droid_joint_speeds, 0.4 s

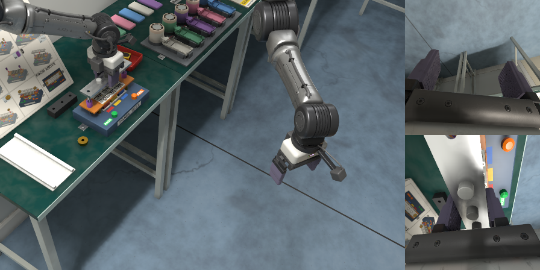R joints -16 40 -85 107 -13 -67 -30, -53 -161 120, 0 0 -100, 86 51 0, 40. L joints 21 -2 -19 71 5 -92 19, 512 105 212, 0 0 -100, 0 -100 0, 94. Torso joints 687. Base. Camera 906 -474 1022, -53 39 -75, 48 87 12

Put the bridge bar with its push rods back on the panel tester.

[0.00, -0.03, 0.01, -0.08, 0.00, 0.05, 0.02, 0.70, 0.00, 0.00, 0.00, 0.00, 0.00, 0.00, 0.00, 0.00, 0.000, 0.000, 0.000, 0.000]
